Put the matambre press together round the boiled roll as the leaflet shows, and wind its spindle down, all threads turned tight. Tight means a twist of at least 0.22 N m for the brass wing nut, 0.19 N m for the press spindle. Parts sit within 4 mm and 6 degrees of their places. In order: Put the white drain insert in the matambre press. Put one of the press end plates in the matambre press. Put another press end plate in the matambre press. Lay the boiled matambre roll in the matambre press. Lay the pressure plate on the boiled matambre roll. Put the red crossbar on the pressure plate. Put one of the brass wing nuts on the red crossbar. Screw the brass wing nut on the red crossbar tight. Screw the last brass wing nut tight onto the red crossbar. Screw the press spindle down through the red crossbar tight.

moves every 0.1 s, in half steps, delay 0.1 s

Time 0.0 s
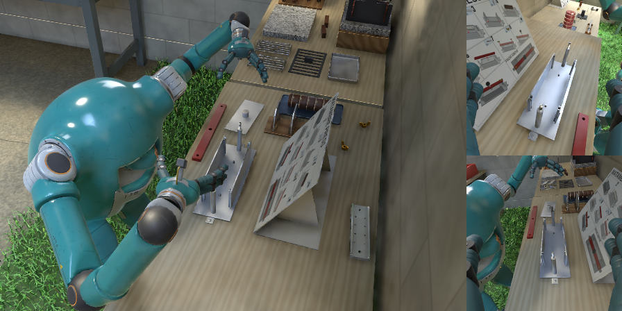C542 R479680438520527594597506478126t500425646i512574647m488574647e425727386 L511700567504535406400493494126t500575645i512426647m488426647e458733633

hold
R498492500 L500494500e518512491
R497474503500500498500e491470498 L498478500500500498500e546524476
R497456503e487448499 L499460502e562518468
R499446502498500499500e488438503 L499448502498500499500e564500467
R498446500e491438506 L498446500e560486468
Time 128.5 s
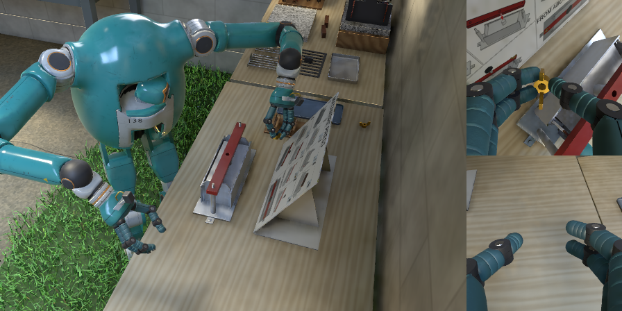C542 R454722419573562471463500407045t500469646i512530646m488531646e345692469 L536729527483585451420459457008t500513643i512489645m488486646e552694628

L476486428518470539500
L473484424521468542500
L463482412529460548500
L454478400534452551500
L438482402536452536500
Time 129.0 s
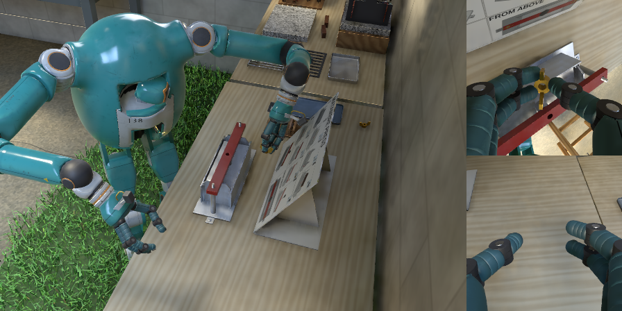C542 R455722420573562471463500407045t500469646i512530646m488531646e345692469 L527726507463585462455448428008t500513644i512489645m488486646e555699599

L424490412537456517500
L413502431537466491500
L402514448536478470500
L399520459533486459500
L402520465531490453500e422452377
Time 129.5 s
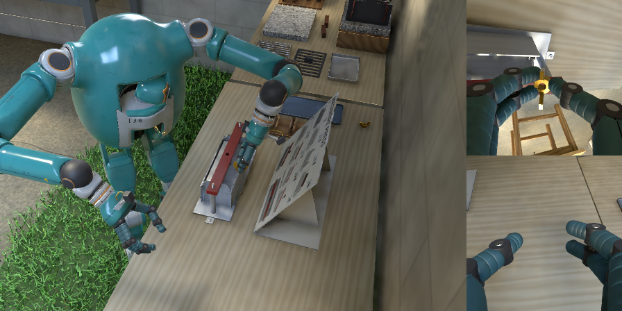C542 R455722419573562471463500407045t500469646i512530646m488531646e345692469 L506725486469593480488475404008t500513644i512489645m488486646e546696564

L421516474525494459500e426446403
L444512483517496471500e440454433
L473508492509498485500e467474467
hold
L500500500500500500500
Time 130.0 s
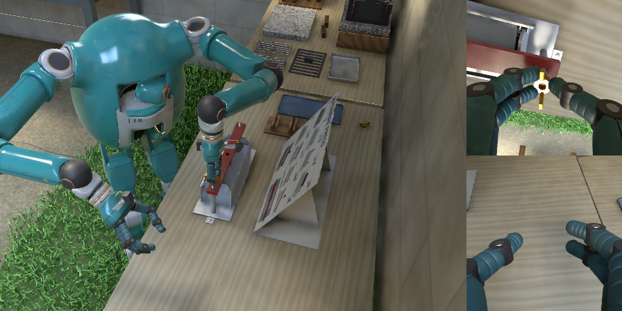C542 R454722419573562471463500407045t500469646i512530646m488531646e345692469 L488730480501600500489500401008t500513644i512489645m488486646e529684541

hold
L500500500
L502506500
L504514499
L504516499
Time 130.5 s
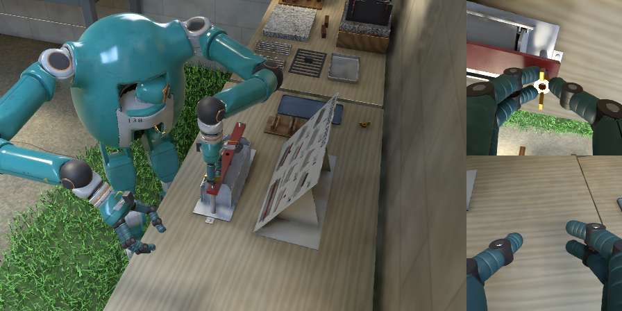C542 R454722419573562471463500407045t500469646i512530646m488531646e345692469 L489731480501600500489500401008t500513644i512489645m488486646e529685541

L502516500t500493498m500510496
L500514500
L500512500
L500508500
hold
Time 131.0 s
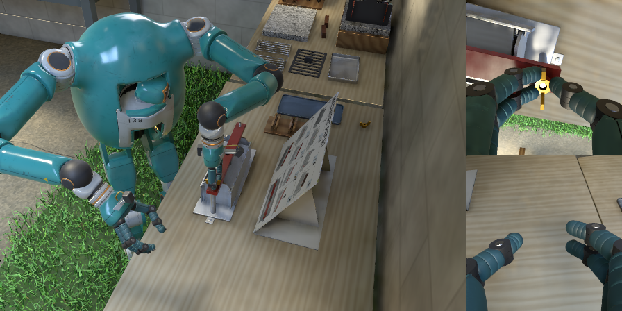C542 R454722420573561471463500407045t500469646i512530646m488531646e345692469 L489734480500600500489500401008t500514644i512490645m488487645e529686541

hold
L500506500502546500500
L500506500502592500500
L500504500501608498500
L500504502501612498500t500491497m500507497
L502506501503612497500
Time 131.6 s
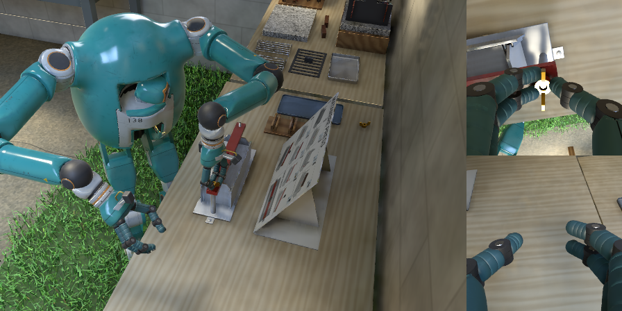C542 R454722419573562471463500407045t500469646i512530646m488531646e345692469 L489734479500600499432499426008t500514645i512490645m488488645e530685542

L502506501503612497500
L502506501504612499500
L504506501504612499500
L504506501501610498500
L507504502501604498500
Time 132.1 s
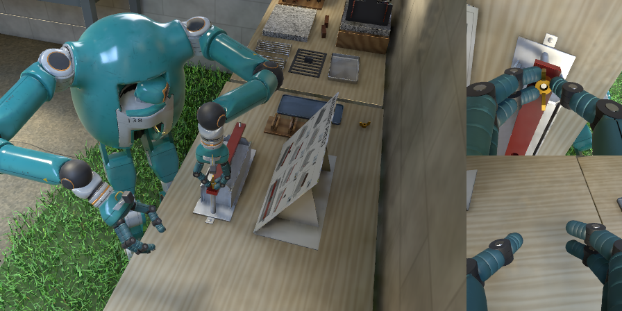C542 R454722419573561471463500407045t500469646i512530646m488531646e345692469 L488734479499600499402499521008t500514645i512490645m488488645e530684542

L509504502501566498500
L508506500
hold
hold
L508500500502500500500t500495498i500501499m500503499
